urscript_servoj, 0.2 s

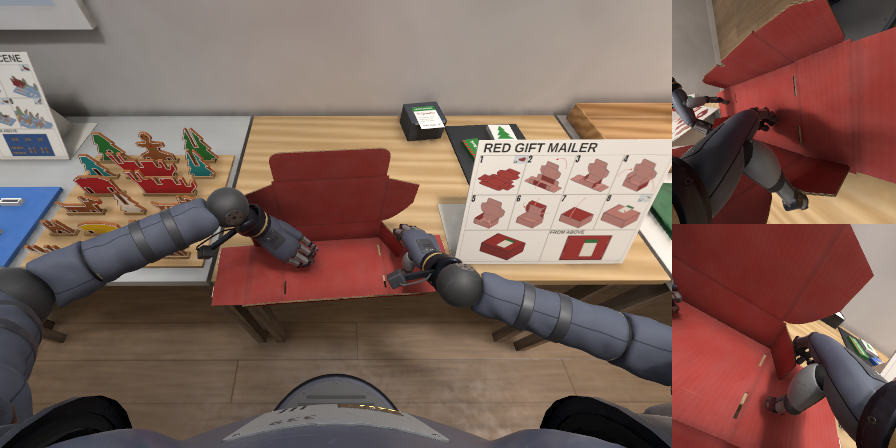R joints 24 53 -67 121 -7 -53 82, 452 -150 834, 23 19 -96, 97 7 25, 71, tips 15 4 124, 20 91 125, 4 89 125, -12 90 122, -28 92 108. L joints 44 44 -69 104 67 -59 -92, 483 121 837, 59 -4 -81, 58 72 39, 96, tips 15 21 118, 16 -115 117, 3 -116 120, -12 -111 119, -28 -109 99. Torso joints 748. Base. Head 0 55. Camera 119 -2 1449, 57 0 -82, 0 -100 0
servoj([0.4219, 0.9167, -1.1768, 2.1069, -0.1223, -0.9306, 1.4374]) # right
rq_move(67) # right
set_thumb([0.015, 0.004, 0.124]) # right
set_index([0.020, 0.091, 0.125]) # right
set_middle([0.004, 0.089, 0.125]) # right
set_ring([-0.012, 0.090, 0.122]) # right
set_little([-0.028, 0.092, 0.108]) # right
servoj([0.7725, 0.7655, -1.1992, 1.8199, 1.1780, -1.0242, -1.5981]) # left
rq_move(0) # left
set_thumb([0.015, 0.021, 0.118]) # left
set_index([0.016, -0.115, 0.117]) # left
set_middle([0.003, -0.116, 0.120]) # left
set_ring([-0.012, -0.111, 0.119]) # left
set_little([-0.028, -0.109, 0.099]) # left
set_torso([0.748])
set_base([0.000, 0.000, 0.0000])
set_head([0.0001, 0.9687])

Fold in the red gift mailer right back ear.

servoj([0.4355, 0.7631, -1.2081, 2.0896, -0.1534, -1.0534, 1.4006]) # right
rq_move(69) # right
set_index([0.021, 0.090, 0.125]) # right
set_ring([-0.012, 0.089, 0.122]) # right
set_little([-0.028, 0.092, 0.109]) # right
servoj([0.7662, 0.7517, -1.2154, 1.8072, 1.1207, -1.0211, -1.5734]) # left
set_thumb([0.016, 0.023, 0.117]) # left
set_index([0.021, -0.117, 0.117]) # left
set_middle([0.004, -0.116, 0.120]) # left
set_ring([-0.013, -0.111, 0.119]) # left
set_little([-0.029, -0.109, 0.099]) # left
set_base([0.000, 0.000, 0.0007])
